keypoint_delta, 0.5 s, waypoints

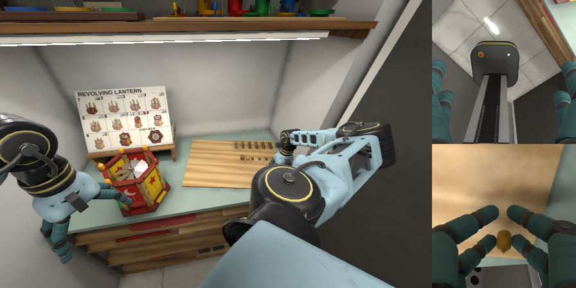R 319 614 527, 0 100 0, 100 0 9, 7, tips 19 -12 130, 19 11 129, -19 15 131, -19 -16 131. L -265 346 157, 0 100 0, 50 0 86, 112, tips 19 66 131, 19 -66 131, -19 -66 131, -19 66 131. Base. Head -60 39. Camera 1460, 0 63 77, 100 0 0

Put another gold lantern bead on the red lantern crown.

R371449493492500500505501501t500498501i500504502m500500500r500502500 L500500500500500500500500500 B500500500 E501500
